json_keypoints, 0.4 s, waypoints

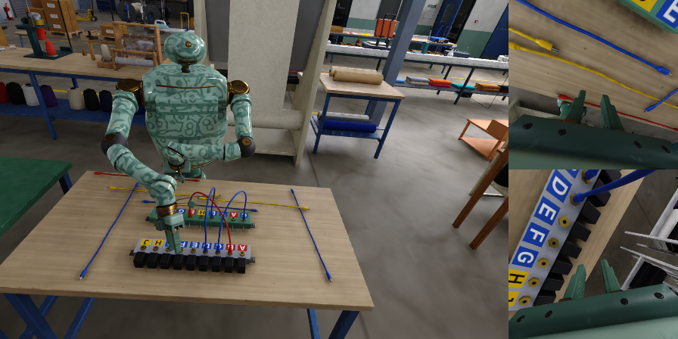R 672 -82 115, 50 11 -86, 72 50 48, 28. L 253 -65 89, -33 -1 -94, -7 -100 4, 28. Base. Camera 1311 -31 870, -79 25 -56, 24 97 9
{"right": {"points": [613.0, -95.0, 217.9, 655.0, -93.9, 102.9, 689.9, -69.6, 126.1]}, "left": {"points": [293.1, -63.4, 202.3, 251.7, -88.9, 89.9, 255.0, -40.6, 88.3]}, "base": [0.0, 0.0, 0.000]}

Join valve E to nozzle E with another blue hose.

{"right": {"points": [613.6, -93.8, 217.1, 656.8, -94.6, 102.5, 691.1, -69.1, 125.5]}, "left": {"points": [291.3, -65.2, 200.5, 248.6, -91.0, 88.7, 251.5, -42.6, 86.9]}}
